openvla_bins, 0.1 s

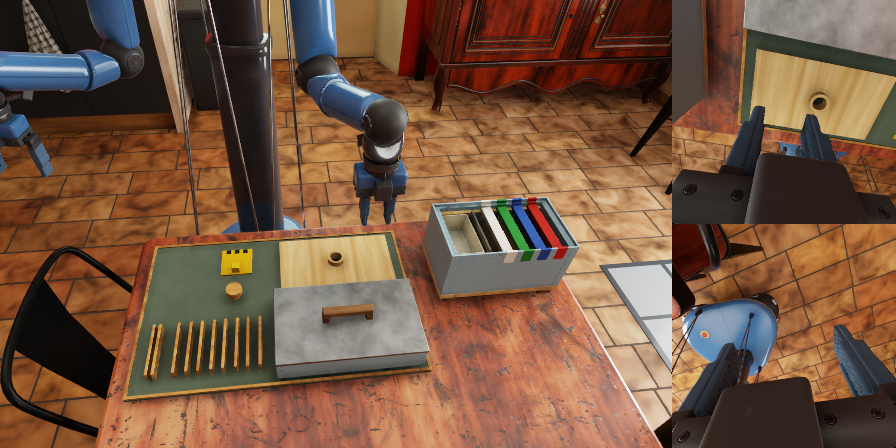R -681 -123 1009, -2 71 71, -100 -7 4, 94. L 81 -16 953, -2 73 68, -99 7 -10, 38. Base. Camera 843, 2 -71 -70

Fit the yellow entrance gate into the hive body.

128 128 128 128 128 128 255 109 132 130 135 127 129 103 128 128 128
